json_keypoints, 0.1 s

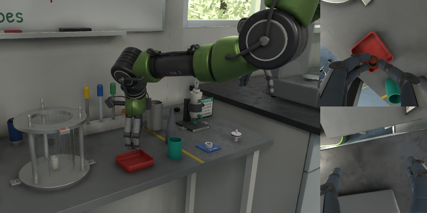R 599 -221 145, 0 0 -100, 100 0 0, 126, tips 0 -75 146, 12 74 147, -12 74 147. L 484 358 65, -4 3 -100, 78 -63 -5, 13, tips 0 16 145, 12 -14 146, -12 -14 146. Base. Camera -256 707 436, 83 -48 -31, -49 -87 3
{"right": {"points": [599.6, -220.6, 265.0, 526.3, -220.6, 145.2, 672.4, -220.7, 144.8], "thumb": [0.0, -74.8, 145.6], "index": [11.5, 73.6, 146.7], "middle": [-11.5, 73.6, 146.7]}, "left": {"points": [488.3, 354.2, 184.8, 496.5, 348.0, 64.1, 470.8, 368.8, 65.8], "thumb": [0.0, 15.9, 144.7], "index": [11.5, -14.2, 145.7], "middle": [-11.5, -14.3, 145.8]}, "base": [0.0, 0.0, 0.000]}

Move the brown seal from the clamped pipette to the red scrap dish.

{"left": {"points": [486.7, 355.5, 157.0, 489.6, 353.3, 36.6, 474.2, 366.0, 37.7], "thumb": [0.0, 6.1, 141.5], "index": [11.5, -6.0, 142.6], "middle": [-11.5, -7.0, 143.3]}, "base": [0.1, 0.0, 0.000]}
